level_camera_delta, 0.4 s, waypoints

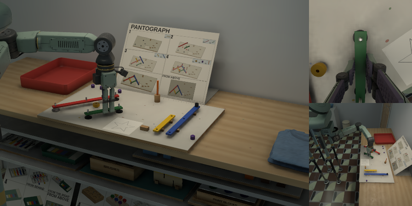R -176 708 1638, 0 100 -1, 45 -1 -89, 19. Base. Camera 753, 0 39 92, 100 0 0

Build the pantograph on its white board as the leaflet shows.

R499501501500500500514
